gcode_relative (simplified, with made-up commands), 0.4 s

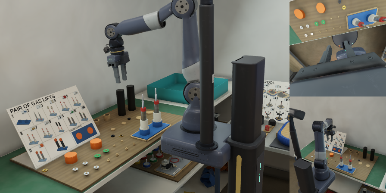R 400 116 1182, -7 -2 -100, 9 -100 1, 42. Base. Camera -616 1249 1589, 58 -75 -31, -80 -60 -6

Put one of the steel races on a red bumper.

G91 G1 X36.7 Y85.8 Z-39.5 A-0.1 B1.0 C16.9 S41.6
